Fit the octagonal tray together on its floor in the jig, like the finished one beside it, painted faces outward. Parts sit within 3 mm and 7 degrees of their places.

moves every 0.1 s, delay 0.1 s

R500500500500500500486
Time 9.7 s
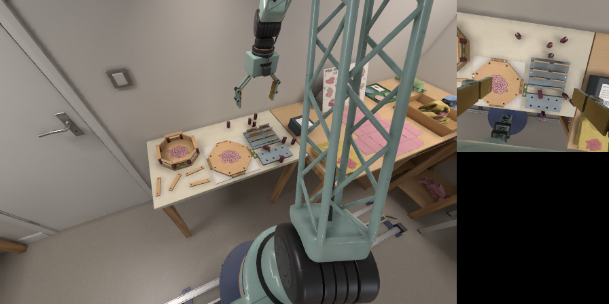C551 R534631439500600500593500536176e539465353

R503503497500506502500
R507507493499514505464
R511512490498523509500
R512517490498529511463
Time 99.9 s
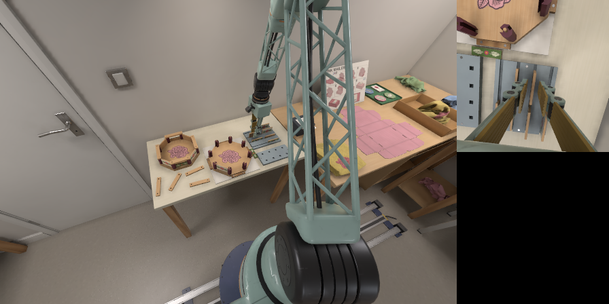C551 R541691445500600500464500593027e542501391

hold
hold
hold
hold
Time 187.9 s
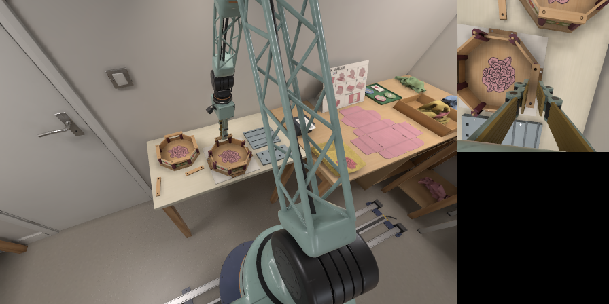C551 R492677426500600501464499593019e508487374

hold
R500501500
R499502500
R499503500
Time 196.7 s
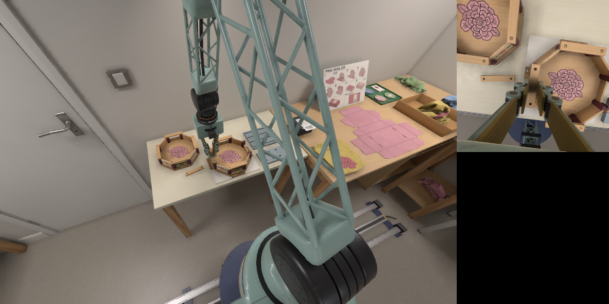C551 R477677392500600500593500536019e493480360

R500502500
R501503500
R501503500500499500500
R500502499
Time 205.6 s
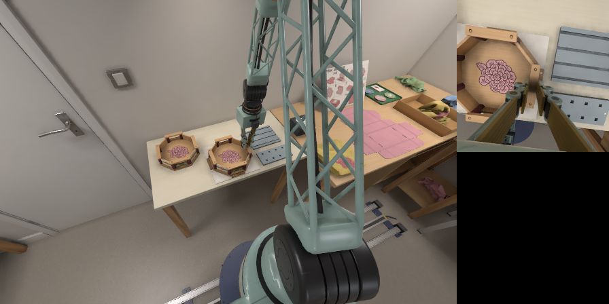C551 R526680411500600500593500536019e530483375

hold
R500500500500500500515
hold
hold
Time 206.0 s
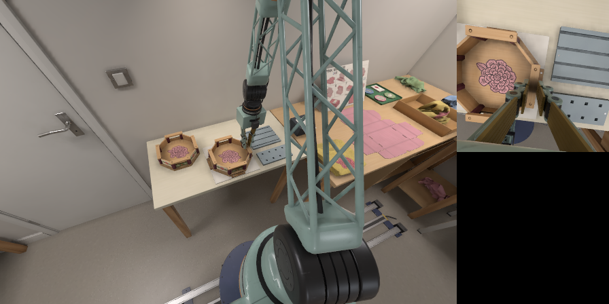C551 R526680411500600500593500536020e530483375

hold
hold
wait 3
R499491498500500500530
R496480495500500500540
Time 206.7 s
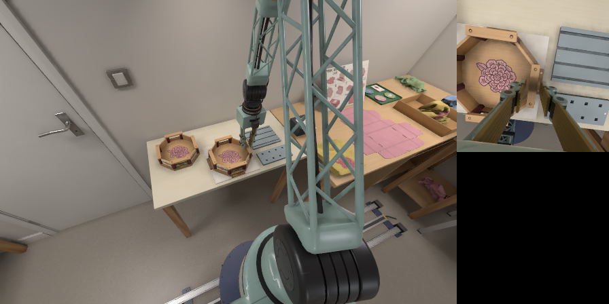C551 R526680411500600500593500536034e530483374

R490468489500500500540
R485464484500500500540
R482464481500500500540
R483466482499500500540
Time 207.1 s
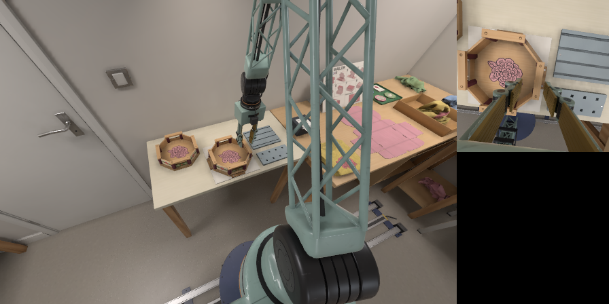C551 R521667406500600501593500536068e528471361

R485472484499500500540
R487478486499500500540
R490488489499500500540
R493497493498500501540
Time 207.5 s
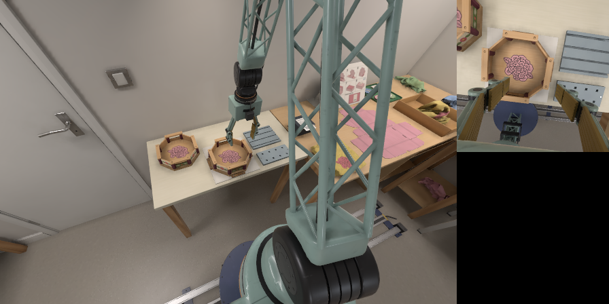C551 R515656400501600501593499536126e525464350

R496501496498500501540
R499501499499500501529
hold
hold
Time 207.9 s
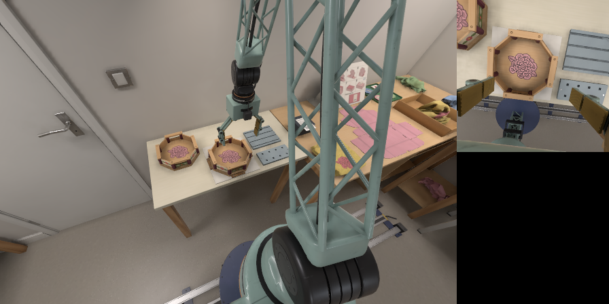C551 R514656398500600500593500536176e525464350

hold
hold
hold
hold
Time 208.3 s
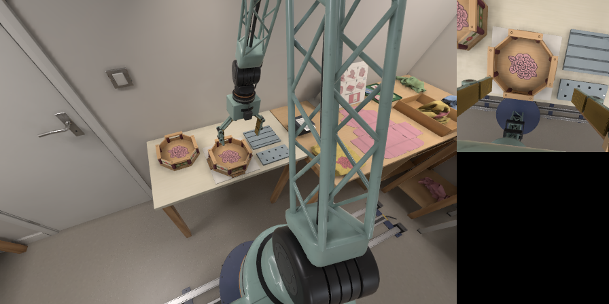C551 R514656398500600500593500536176e525464350

hold
hold
hold
hold
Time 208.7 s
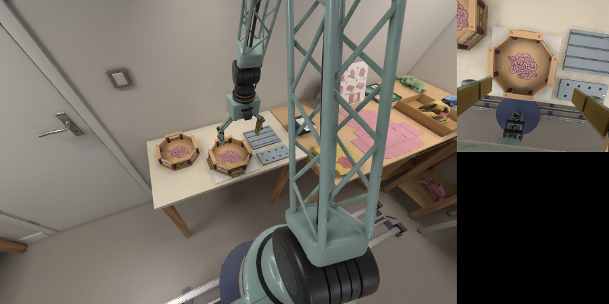C551 R514656398500600500593500536176e525464350

hold
hold
hold
hold
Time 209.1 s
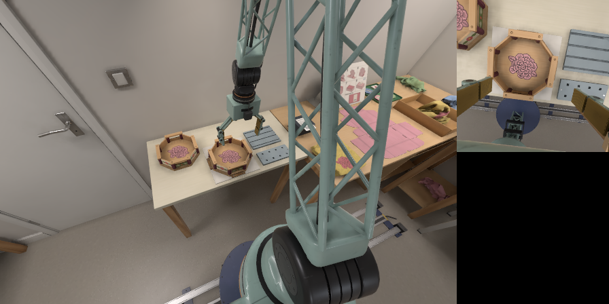C551 R514656398500600500593500536176e525464350

done
